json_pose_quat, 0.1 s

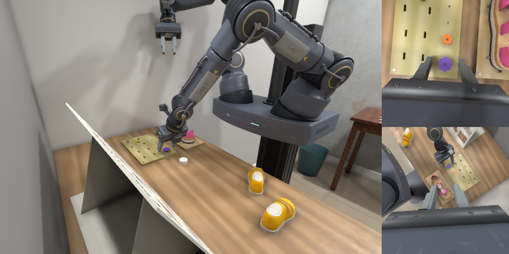R 333 -309 1184, 24 44 -87, 88 -48 0, 35. L 438 -164 815, 1 -50 -87, -100 -3 0, 57. Base. Camera 767 447 1173, -55 -75 -37, -81 59 2
{"right": {"position": [0.333, -0.309, 1.184], "rotation": [0.132, -0.829, -0.495, -0.224], "gripper": 0.035}, "left": {"position": [0.438, -0.164, 0.815], "rotation": [0.182, 0.692, -0.674, 0.185], "gripper": 0.057}, "base": [0.000, 0.000, 0.000]}

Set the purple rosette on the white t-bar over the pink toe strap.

{"left": {"position": [0.438, -0.165, 0.811], "rotation": [0.182, 0.692, -0.673, 0.186]}}
